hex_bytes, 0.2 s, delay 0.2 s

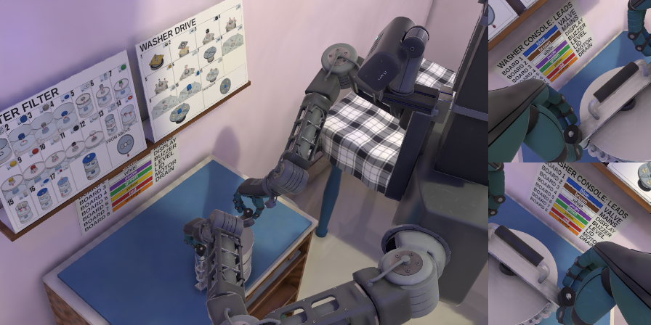R 92 1195 1066, 0 100 0, -81 0 59, 30, tips 15 24 124, 23 70 125, 7 69 125, -10 41 64. L -34 1193 925, 0 100 -1, 62 -1 -78, 30, tips 14 -25 124, 24 -69 125, 6 -69 125, -10 -41 61. Base. Camera 1390, 5 68 73, 100 -7 0

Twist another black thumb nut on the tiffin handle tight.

8027FC8087FA813302AE88008008008008008008008008008008008007F97F7803813815305B16800800800800800800800800800800800800800800800
